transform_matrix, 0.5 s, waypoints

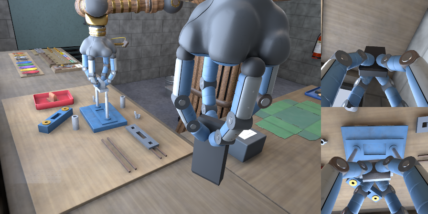R 651 39 1037, -1 0 -100, 77 64 0, 17, tips 0 -19 178, 19 -3 177, -3 17 178, -18 4 178. L 745 682 1192, 0 -1 -100, -88 47 0, 17, tips 0 19 178, 17 3 177, -4 -18 178, -19 -4 177. Base. Camera 990 857 1362, -56 -70 -44, -80 60 7
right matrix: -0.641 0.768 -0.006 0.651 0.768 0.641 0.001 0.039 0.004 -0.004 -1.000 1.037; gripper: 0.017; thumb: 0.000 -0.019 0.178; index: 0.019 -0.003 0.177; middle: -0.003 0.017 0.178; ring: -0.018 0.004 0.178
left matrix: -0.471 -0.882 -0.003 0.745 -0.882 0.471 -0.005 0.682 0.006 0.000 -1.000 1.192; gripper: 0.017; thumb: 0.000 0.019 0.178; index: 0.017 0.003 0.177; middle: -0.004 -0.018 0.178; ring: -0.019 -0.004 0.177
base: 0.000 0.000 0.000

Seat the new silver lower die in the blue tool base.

right matrix: -0.587 0.809 0.003 0.650 0.809 0.587 0.005 0.037 0.002 0.005 -1.000 0.942; gripper: 0.002; thumb: -0.002 -0.006 0.171; index: 0.005 0.010 0.169; middle: 0.010 -0.001 0.166; ring: -0.001 -0.010 0.167
left matrix: -0.471 -0.882 -0.003 0.744 -0.882 0.471 -0.005 0.682 0.006 0.000 -1.000 1.194; gripper: 0.002; thumb: -0.003 0.002 0.169; index: 0.002 -0.011 0.168; middle: 0.011 0.002 0.166; ring: -0.002 0.011 0.166
